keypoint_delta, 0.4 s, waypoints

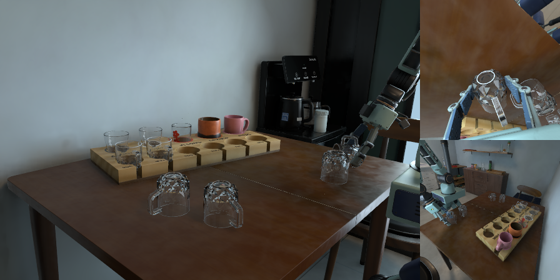R 466 336 1100, -46 89 0, 0 0 -100, 81. Camera 373, 1 26 97, 100 -2 0

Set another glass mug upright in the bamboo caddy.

R439487499599526501598526501
